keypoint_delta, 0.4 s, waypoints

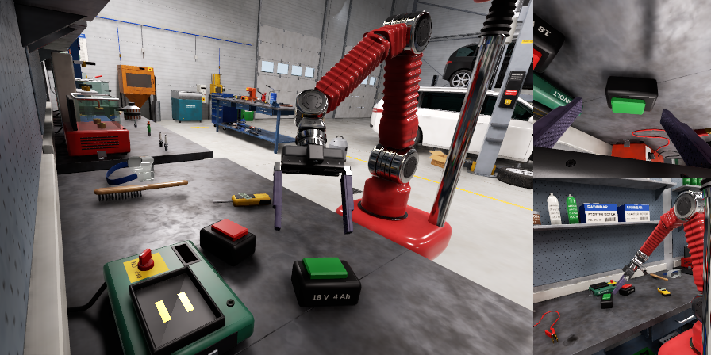R 111 251 472, 1 75 -66, 100 -1 1, 128. Camera 358, 2 32 95, 100 -7 0

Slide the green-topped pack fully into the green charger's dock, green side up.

R509505494514496483513496509
